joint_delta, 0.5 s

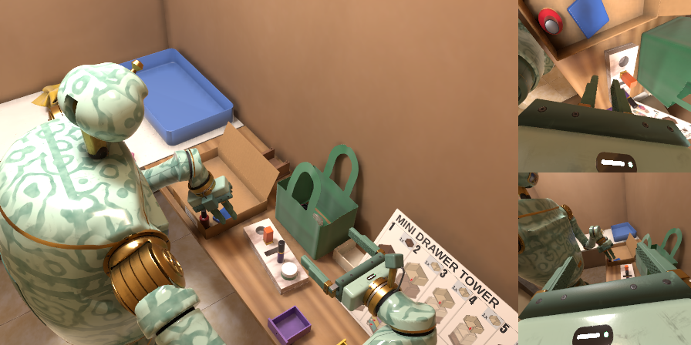R joints 32 64 -8 94 -63 110 -106, 401 -306 383, -11 99 -7, 99 11 0, 110. L joints 13 15 -37 136 61 -130 -20, 358 74 108, 38 -27 -88, 82 -34 46, 24. Torso joints 348. Base. Camera -27 -767 1180, 36 62 -70, 88 -48 2

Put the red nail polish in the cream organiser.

R499501501500501500500500 L733676247545906163759503
